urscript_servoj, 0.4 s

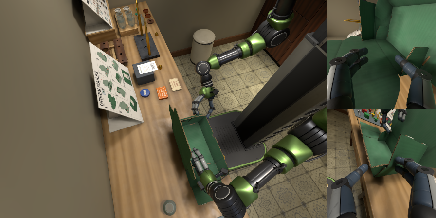R joints 0 -18 91 51 -87 -32, 370 -26 857, 50 79 -36, 80 -26 53, 60, tips 0 -40 146, 12 38 146, -12 38 147. L joints 19 5 80 28 -90 -102, 492 177 893, 15 -92 -37, -5 37 -93, 60, tips 0 40 145, 12 -38 147, -12 -38 147. Torso joints 735. Base. Camera 629 297 1619, -9 -47 -88, -97 25 -4
servoj([-0.0023, -0.3152, 1.5959, 0.8818, -1.5236, -0.5592]) # right
rq_move(133) # right
set_thumb([0.000, -0.040, 0.146]) # right
set_index([0.012, 0.038, 0.146]) # right
set_middle([-0.012, 0.038, 0.147]) # right
servoj([0.3397, 0.0846, 1.4018, 0.4869, -1.5767, -1.7744]) # left
rq_move(134) # left
set_thumb([0.000, 0.040, 0.145]) # left
set_index([0.012, -0.038, 0.147]) # left
set_middle([-0.012, -0.038, 0.147]) # left
set_torso([0.735])
set_base([0.000, 0.000, 0.0000])

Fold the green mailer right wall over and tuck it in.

servoj([0.0280, -0.2856, 1.4701, 0.9747, -1.3616, -0.9584]) # right
set_thumb([0.000, -0.039, 0.146]) # right
set_index([0.012, 0.037, 0.146]) # right
servoj([0.3425, 0.0908, 1.3626, 0.4994, -1.5595, -1.7887]) # left
rq_move(86) # left
set_thumb([0.000, 0.063, 0.144]) # left
set_torso([0.734])
set_base([0.000, 0.000, -0.0004])
